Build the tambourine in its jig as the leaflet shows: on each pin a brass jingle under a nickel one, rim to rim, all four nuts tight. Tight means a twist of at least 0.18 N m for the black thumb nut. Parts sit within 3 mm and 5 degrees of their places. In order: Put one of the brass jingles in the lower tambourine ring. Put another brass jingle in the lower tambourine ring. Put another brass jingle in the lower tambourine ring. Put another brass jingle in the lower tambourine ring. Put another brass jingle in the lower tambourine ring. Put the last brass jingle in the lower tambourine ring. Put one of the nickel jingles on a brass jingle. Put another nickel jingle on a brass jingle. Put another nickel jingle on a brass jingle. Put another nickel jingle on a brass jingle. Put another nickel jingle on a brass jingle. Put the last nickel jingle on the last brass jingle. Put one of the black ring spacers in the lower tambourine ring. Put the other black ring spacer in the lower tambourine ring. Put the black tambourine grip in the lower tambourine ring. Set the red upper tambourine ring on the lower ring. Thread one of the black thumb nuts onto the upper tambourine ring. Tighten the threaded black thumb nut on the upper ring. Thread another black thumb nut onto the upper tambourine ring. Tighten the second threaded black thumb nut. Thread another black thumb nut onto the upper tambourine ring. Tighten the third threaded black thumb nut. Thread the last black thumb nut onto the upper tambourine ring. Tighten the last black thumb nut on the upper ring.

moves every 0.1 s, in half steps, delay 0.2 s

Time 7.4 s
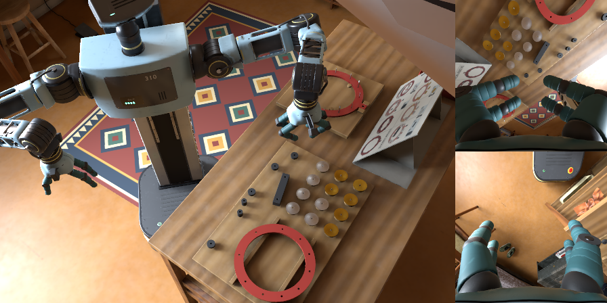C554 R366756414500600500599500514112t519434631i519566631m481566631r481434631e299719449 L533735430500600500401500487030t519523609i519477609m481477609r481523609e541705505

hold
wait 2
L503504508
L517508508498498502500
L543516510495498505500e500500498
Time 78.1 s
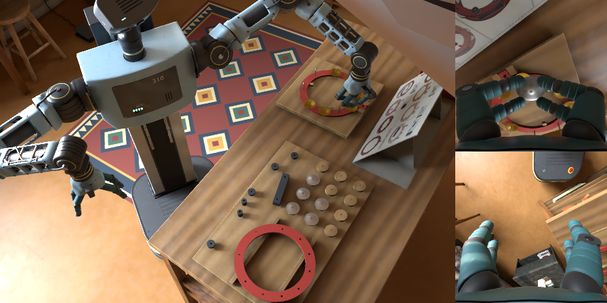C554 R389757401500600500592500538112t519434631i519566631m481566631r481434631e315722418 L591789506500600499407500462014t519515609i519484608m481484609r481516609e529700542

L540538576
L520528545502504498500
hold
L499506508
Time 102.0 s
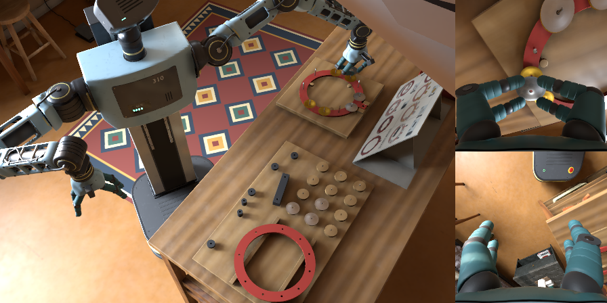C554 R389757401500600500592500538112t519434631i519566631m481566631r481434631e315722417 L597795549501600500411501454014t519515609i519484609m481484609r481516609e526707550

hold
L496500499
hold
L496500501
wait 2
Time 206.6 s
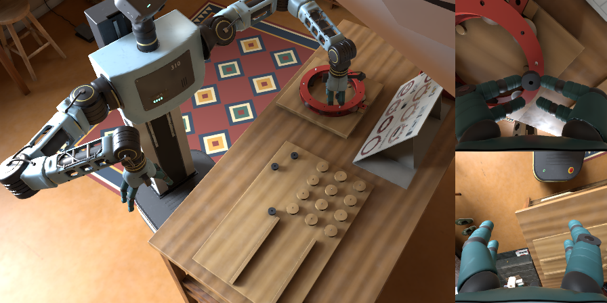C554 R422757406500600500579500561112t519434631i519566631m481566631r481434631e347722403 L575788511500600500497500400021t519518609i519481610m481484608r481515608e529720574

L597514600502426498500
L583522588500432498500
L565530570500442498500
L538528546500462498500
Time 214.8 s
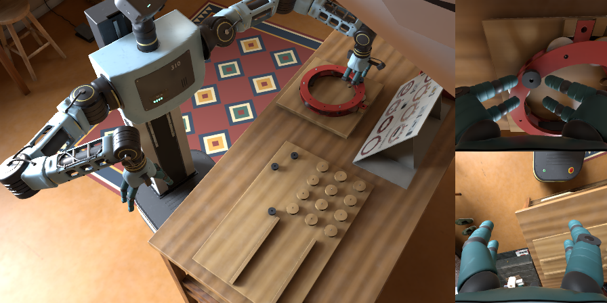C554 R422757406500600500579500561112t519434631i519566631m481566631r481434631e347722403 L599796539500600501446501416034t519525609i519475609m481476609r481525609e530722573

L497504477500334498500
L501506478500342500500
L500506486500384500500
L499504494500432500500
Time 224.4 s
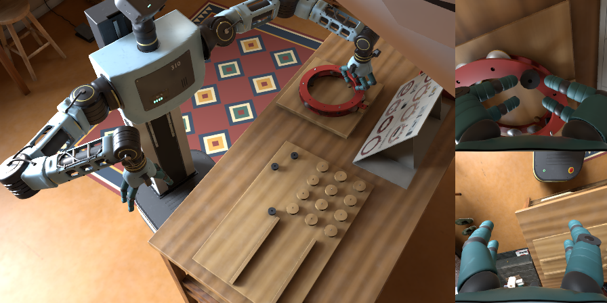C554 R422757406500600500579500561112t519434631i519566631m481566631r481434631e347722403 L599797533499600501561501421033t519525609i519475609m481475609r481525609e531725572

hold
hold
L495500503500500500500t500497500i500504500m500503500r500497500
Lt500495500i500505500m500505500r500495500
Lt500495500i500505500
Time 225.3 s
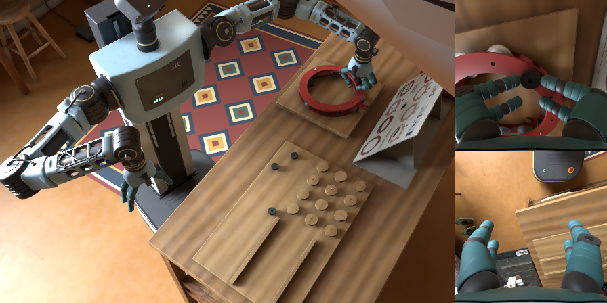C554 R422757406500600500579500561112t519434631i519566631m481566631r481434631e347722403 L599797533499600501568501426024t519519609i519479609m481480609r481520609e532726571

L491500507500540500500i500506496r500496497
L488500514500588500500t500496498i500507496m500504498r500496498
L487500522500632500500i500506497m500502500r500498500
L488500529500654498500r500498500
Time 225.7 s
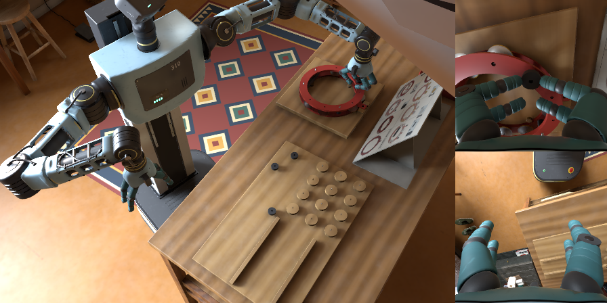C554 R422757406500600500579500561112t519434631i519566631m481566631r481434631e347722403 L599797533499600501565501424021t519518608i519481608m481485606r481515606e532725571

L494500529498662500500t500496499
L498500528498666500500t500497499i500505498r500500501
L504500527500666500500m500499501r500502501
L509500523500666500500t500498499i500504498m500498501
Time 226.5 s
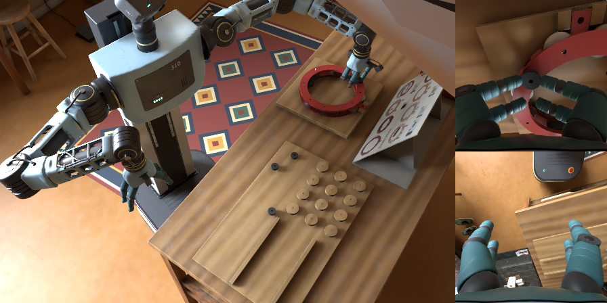C554 R422757406500600500579500561112t519434631i519566631m481566631r481434631e347722403 L600797540500600500420501440021t519518609i519481609m481486607r481514607e530722573

L518500498500666500500
L515502492500666500500
L512502487498666500500e518544458
L508502483498666500500i500504498r500499500e518536456
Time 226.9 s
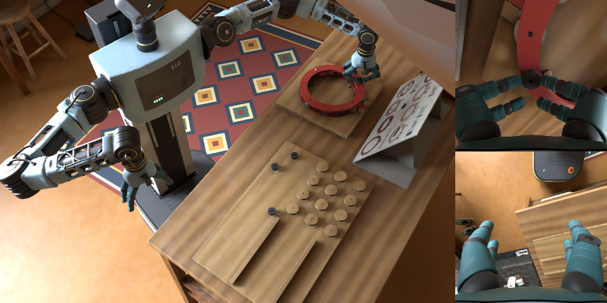C554 R422757406500600500579500561112t519434631i519566631m481566631r481434631e347722403 L604797541500600500403500525021t519518609i519481609m481484608r481516608e532726571

L503500480498666498500
L499500478500666498500m500501499
L495500477500666498500
L489500476500666498500
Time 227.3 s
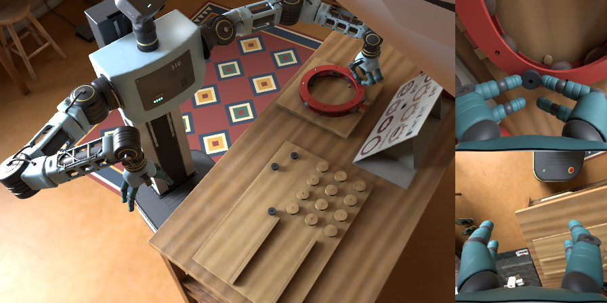C554 R422757406500600500579500561112t519434631i519566631m481566631r481434631e347722403 L606797538499600499459501591021t519518609i519481609m481484608r481515607e534730567

L483500477500666500500
L478500481500666500500
L474500484500666500500
L471500490498666500500
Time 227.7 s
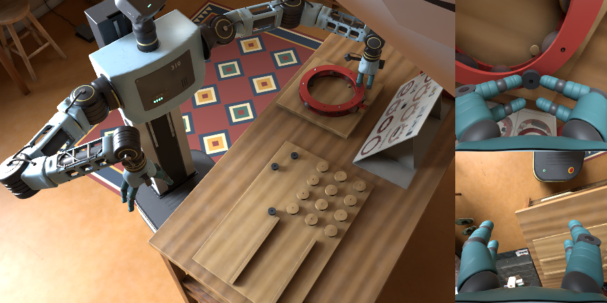C554 R422757406500600500579500561112t519434631i519566631m481566631r481434631e347722403 L606797534499600500545501589021t519518609i519481609m481485607r481515607e534731565

L470500496498666500500
L470500500498664500500
L475500505498626500500
L481500503498578500500i500503498m500499500r500501500
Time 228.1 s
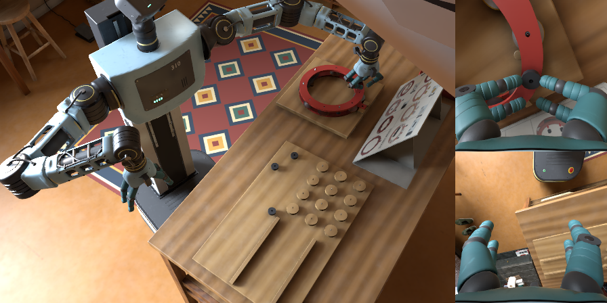C554 R422757406500600500579500561112t519434631i519566631m481566631r481434631e347722403 L603797531499600500598501521021t519518609i519481609m481485607r481515607e534730567

hold
hold
Li500504498r500499500
Lt500497499i500505497m500501500r500499499
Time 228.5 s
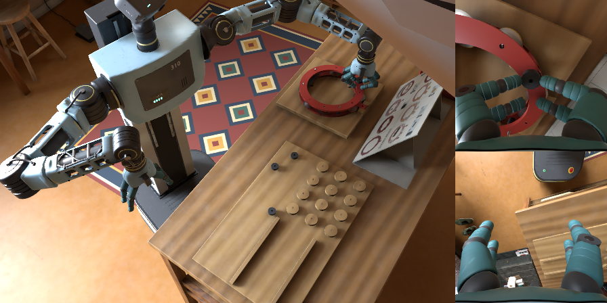C554 R422757406500600500579500561112t519434631i519566631m481566631r481434631e347722403 L601797532499600500594501466021t519518609i519481609m481484607r481516608e533728569

Li500504498
Lt500499500i500502499
Lt500501500i500499500m500499500r500502501
Lt500503500i500497500m500496500r500504501
Lt500505500i500495500m500494500r500506501
Lt500506500i500494500m500493501r500508501
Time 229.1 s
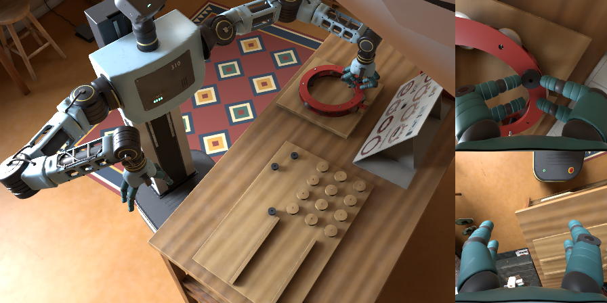C554 R422757406500600500579500561112t519434631i519566631m481566631r481434631e347722403 L600797532499600500594501465023t519519609i519480609m481484607r481516607e533728569

Lt500504500i500497500m500494502r500506501
Lr500504501
L495500503500496498500m500497501
L502498502500460498500m500498501
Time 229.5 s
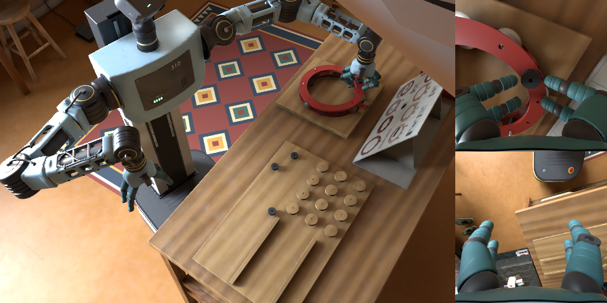C554 R422757406500600500579500561112t519434631i519566631m481566631r481434631e347722403 L600797532499600500594501465034t519525609i519475609m481477608r481523608e533728569

L510496501500412498500r500501501
L516496504500370500500
L517498506500346500500
L517500510500338500500
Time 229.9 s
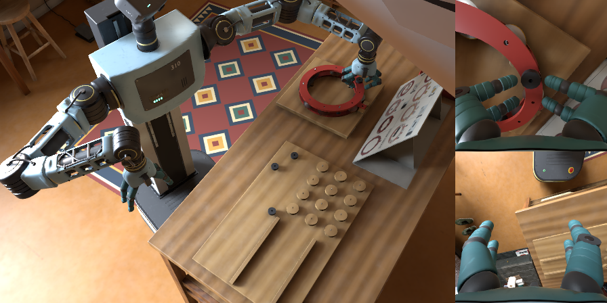C554 R422757406500600500579500561112t519434631i519566631m481566631r481434631e347722403 L602797532499600500599501490034t519525609i519475609m481475609r481524609e533728569

L514500516502336500500
L511500520500334500500
L507500525500334500500e509512477
L500502528500334498500
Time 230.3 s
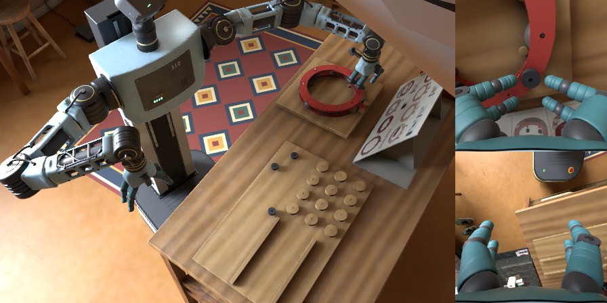C554 R422757406500600500579500561112t519434631i519566631m481566631r481434631e347722403 L605796533499600500573501569034t519525609i519475609m481475609r481525610e534731566

L496500530502334498500
L490500529502334498500
L486500528500334500500
L480500526500334500500
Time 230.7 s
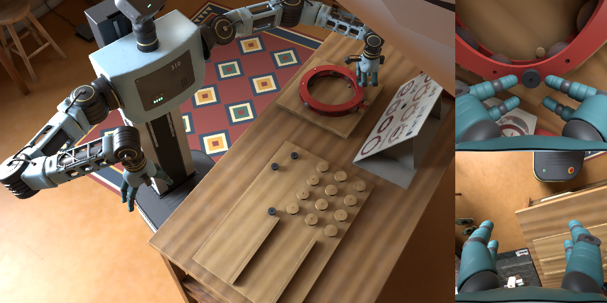C554 R422757406500600500579500561112t519434631i519566631m481566631r481434631e347722403 L607796537499600499492501600034t519525609i519475609m481475609r481525610e534731566

L477500521500334500500
L472500516500334500500
L470500510500334498500
L469500506500336498500
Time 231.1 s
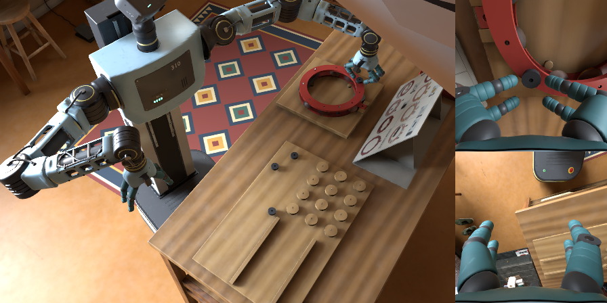C554 R422757406500600500579500561112t519434631i519566631m481566631r481434631e347722403 L605797540500600500417500556034t519525609i519475609m481475609r481525610e533728569

L470500500500336498500
L471500494500334500500
L471500488498334500500
L474500484498334500500
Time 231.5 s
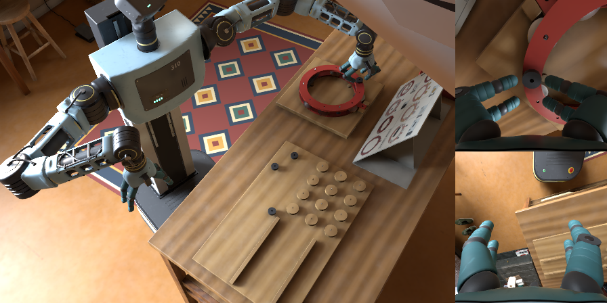C554 R422757406500600500579500561112t519434631i519566631m481566631r481434631e347722403 L601797540501600501404501471034t519525609i519475609m481475609r481525610e531723573

L478500481500334498500
L485500478500334500500
L491500477500334500500
L497502477500334500500
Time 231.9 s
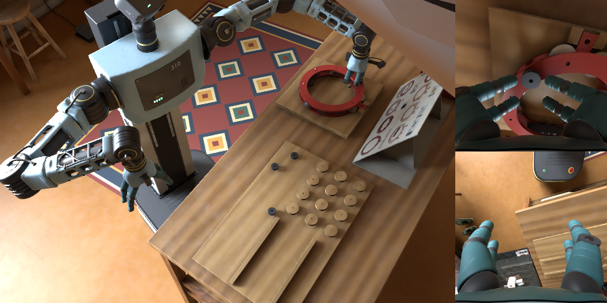C554 R422757406500600500579500561112t519434631i519566631m481566631r481434631e347722403 L598797538500600501463501407034t519525609i519475609m481475609r481525610e530721574

L501506478500338500500
L502506484500374498500
hold
L498502498500466498500
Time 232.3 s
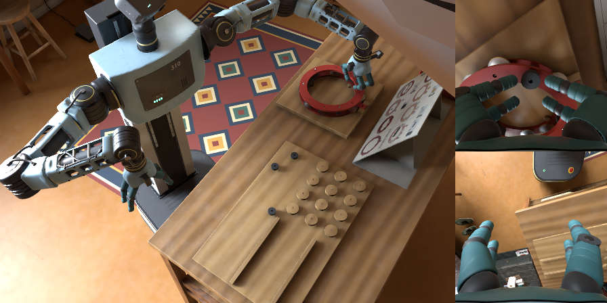C554 R422757406500600500579500561112t519434631i519566631m481566631r481434631e347722403 L598797534499600501549501413034t519525609i519475609m481475609r481525610e531724572

hold
L494500501
L494500503
Lt500496500i500503500m500503500r500497500
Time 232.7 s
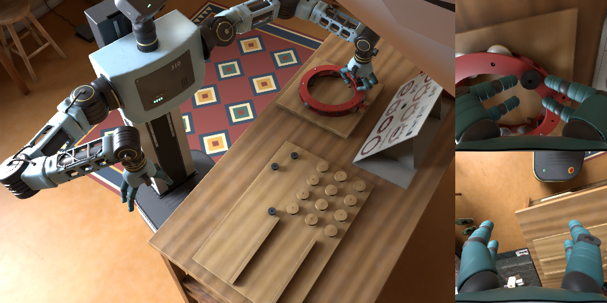C554 R422757406500600500579500561112t519434631i519566631m481566631r481434631e347722403 L599797533500600501568501426034t519525609i519475609m481475609r481525610e532726571

Lt500495500i500505500m500505500r500496500
Lt500495500r500496500
Lt500496500i500505500m500505500r500495500
Lt500498499i500503498m500503498r500496498
Lt500497498i500505497m500505497r500495497
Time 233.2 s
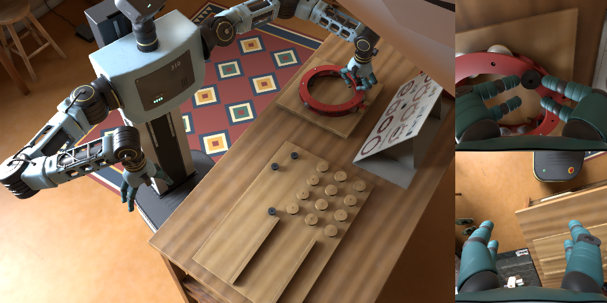C554 R422757406500600500579500561112t519434631i519566631m481566631r481434631e347722403 L599797533500600501568501426025t519520609i519479609m481479609r481522610e532725571

L494500503500504500500t500496497i500507496m500506496r500494496
L491500507500540500500
L488500514500588500500t500496498r500496498
L487500522500630500500i500507497m500502500r500498500
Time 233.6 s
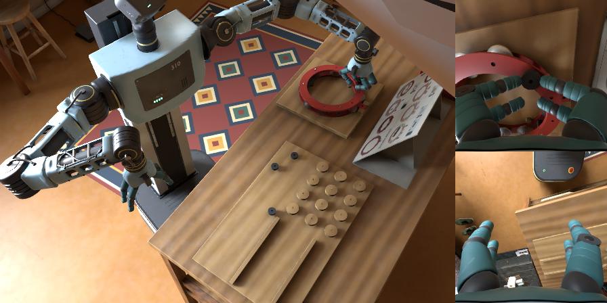C554 R422757406500600500579500561112t519434631i519566631m481566631r481434631e347722403 L599797533499600501567501426021t519518608i519481609m481484607r481516607e532725571

L488498527500654500500t500496499i500506497
L494500529500662500500t500497499m500500501r500501501
L500500528498666500500i500504498m500498501r500502501
L504500527498666500500t500498500i500503499m500497502r500503502
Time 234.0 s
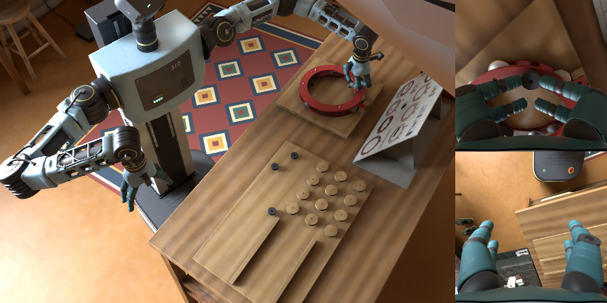C554 R422757406500600500579500561112t519434631i519566631m481566631r481434631e347722403 L598797535500600501518501402020t519518608i519481609m481487606r481513606e531723573

L509500525498666500500t500499500m500497502r500503502
L513500520500666500500i500502499m500497502
L516500516500666500500r500502501
L519502511500668500500
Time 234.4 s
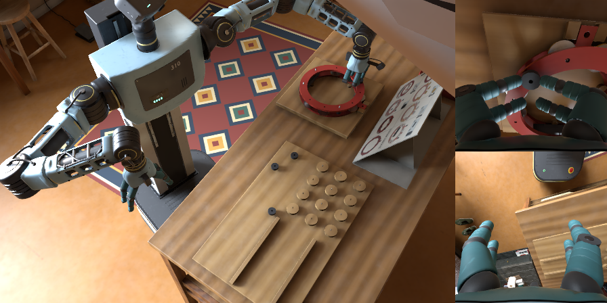C554 R422757406500600500579500561112t519434631i519566631m481566631r481434631e347722403 L599797539500600500435500424021t519518609i519481609m481485607r481515607e530721574

L520502505500668500500
L518502498500666498500m500500499r500499500
L517500492500666498500t500497498i500503498m500501499r500499499e522544461
L514502488500666500500
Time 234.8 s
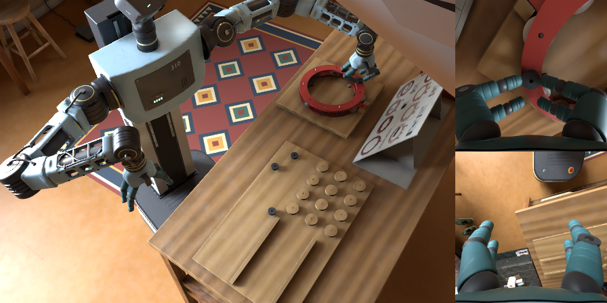C554 R422757406500600500579500561112t519434631i519566631m481566631r481434631e347722403 L602797541500600500400500503021t519519609i519481609m481483608r481517608e531725572

L510500483500666500500
L505500480500666500500i500504498r500499500
L499500478498666500500m500501500
L493500477498666498500
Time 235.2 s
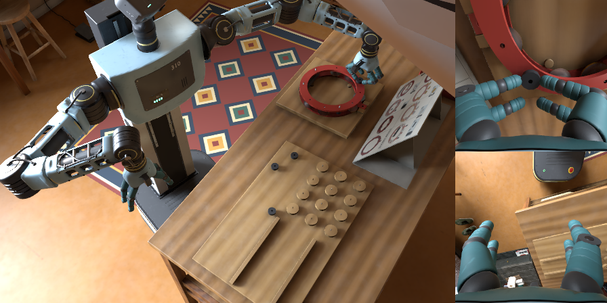C554 R422757406500600500579500561112t519434631i519566631m481566631r481434631e347722403 L606797539500600499440500580021t519518609i519481609m481484608r481516607e533729568

L489500476498666498500t500498499
L483500477500666498500
L478500481500666500500m500499500r500501500
L474500484500666500500
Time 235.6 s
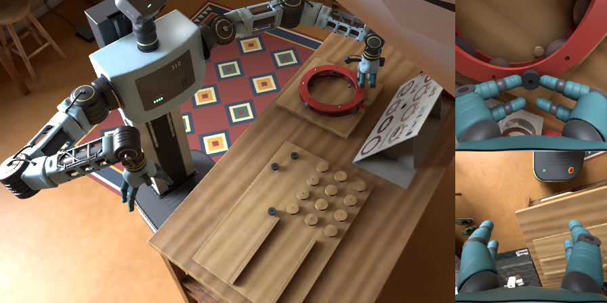C554 R422757406500600500579500561112t519434631i519566631m481566631r481434631e347722403 L607797535499600499524501597021t519518609i519481609m481485607r481515608e534731566

L471500490500666500500t500498499i500503499
L471500494498666500500
L468500500498662500500i500504498m500501500r500499500
L473500502498626500500t500497499
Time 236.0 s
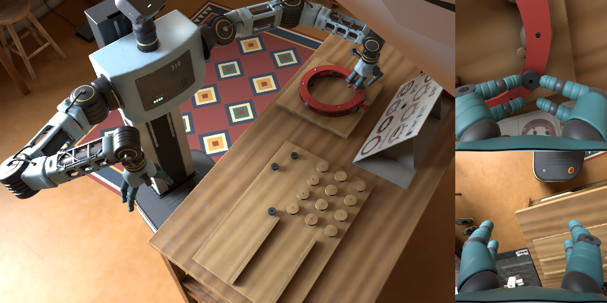C554 R422757406500600500579500561112t519434631i519566631m481566631r481434631e347722403 L604797532499600500591501542021t519518609i519481609m481484608r481516608e534731566

L481500503500578500500
hold
Lt500498499i500503498r500501500
L494500503m500499500
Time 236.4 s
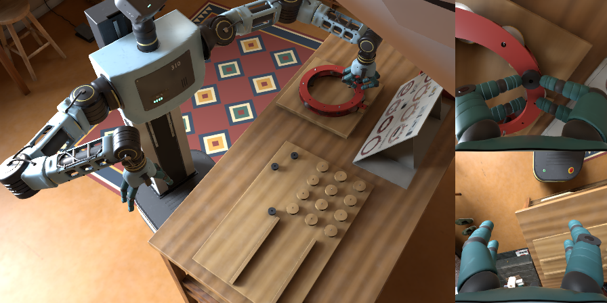C554 R422757406500600500579500561112t519434631i519566631m481566631r481434631e347722403 L601797532499600501595501470021t519518609i519481609m481485607r481515608e533728569

Li500502499m500498501r500502501
Lt500499499
Lt500499500i500501500m500500501r500500501
Lt500501500i500499500m500501500r500500499
Lt500503500i500497500m500498499r500502499
Lt500505500i500495500m500496500r500504500
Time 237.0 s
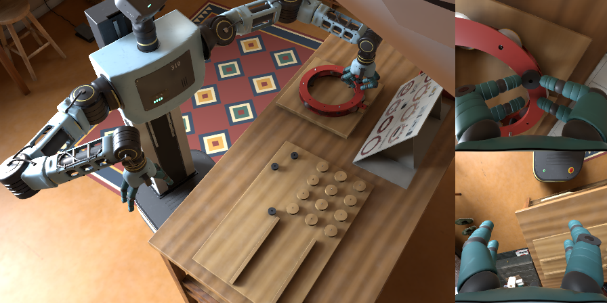C554 R422757406500600500579500561112t519434631i519566631m481566631r481434631e347722403 L601797532499600501594502465022t519519609i519480610m481484608r481516608e533728569

Lt500506500i500495500m500492500r500507501
Lt500504500i500497500m500493501r500507501
Lr500505501
L495500503498496498500
L502498502498460498500m500499501
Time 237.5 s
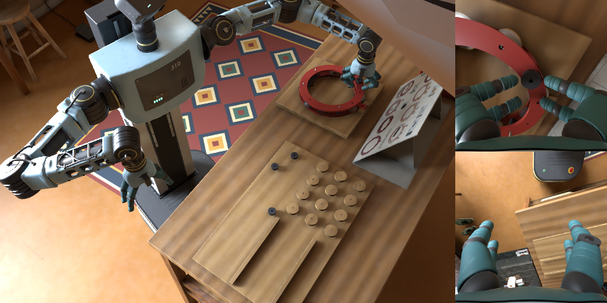C554 R422757406500600500579500561112t519434631i519566631m481566631r481434631e347722403 L601797532499600501594502465033t519525609i519475610m481478608r481522608e533728569

L508496501500412498500
L514496502500370500500
L517498506500346500500
L517500510500338500500
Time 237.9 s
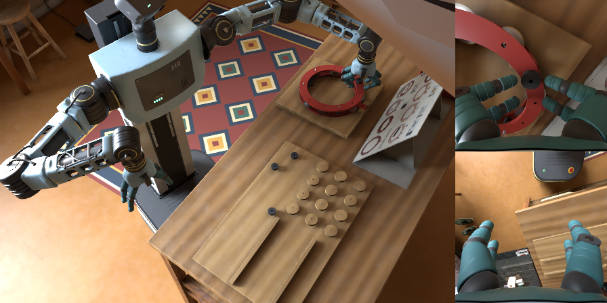C554 R422757406500600500579500561112t519434631i519566631m481566631r481434631e347722403 L601797532499600500598501481034t519525609i519475610m481475609r481524609e533729569

L516500516500334500500e513524463
L511500522500334500500
L507500525502334498500
L500500528502334498500
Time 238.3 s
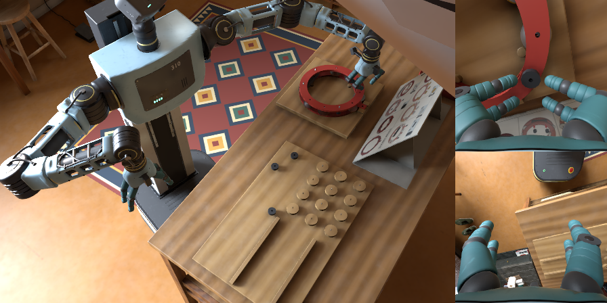C554 R422757406500600500579500561112t519434631i519566631m481566631r481434631e347722403 L605797532498600500580501561034t519525609i519475610m481475609r481525609e534732566

L496500530502334498500
L490500529500334498500
L486500528500334498500
L481500524500334500500
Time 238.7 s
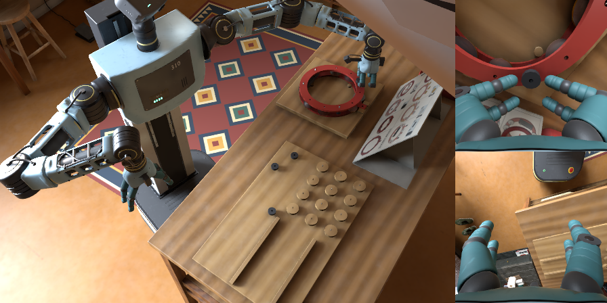C554 R422757406500600500579500561112t519434631i519566631m481566631r481434631e347722403 L607797536499600500502500600034t519525609i519475610m481475609r481525609e534731566

L477500521498336500500
L472500516500336500500
L470500512500334498500
L467500506500334500500
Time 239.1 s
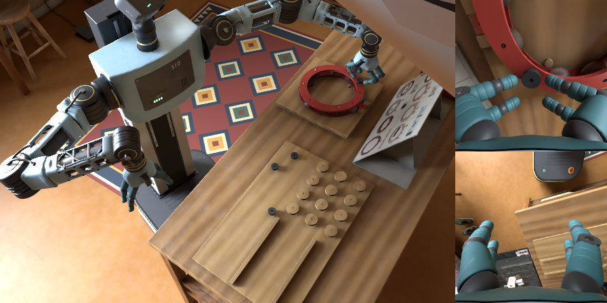C554 R422757406500600500579500561112t519434631i519566631m481566631r481434631e347722403 L605797540500600500424500565034t519525609i519475610m481475609r481525609e533728569

L468500500500334498500
L469500494498334500500
L471500488498334500500
L476500485500334500500
